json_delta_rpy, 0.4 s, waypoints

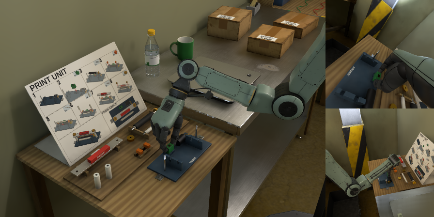R 595 -122 1, 3 6 -100, 79 60 6, 11, tips 20 36 148, 21 79 150, 8 55 76, -13 52 67. Base. Camera 815 840 813, -17 -81 -56, -98 22 -2

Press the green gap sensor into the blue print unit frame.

{"arm": {"position": {"x": -0.3, "y": 2.3, "z": -2.1}, "rotation": {"roll": -2.5, "pitch": 0.1, "yaw": 0.0}, "grip": 0.00, "thumb": {"thumb_x": 1.6, "thumb_y": 22.3, "thumb_z": -7.3}, "index": {"index_x": 3.4, "index_y": -22.9, "index_z": -7.5}, "middle": {"middle_x": 0.0, "middle_y": 0.1, "middle_z": 0.0}, "ring": {"ring_x": 0.0, "ring_y": 0.0, "ring_z": -0.1}}}
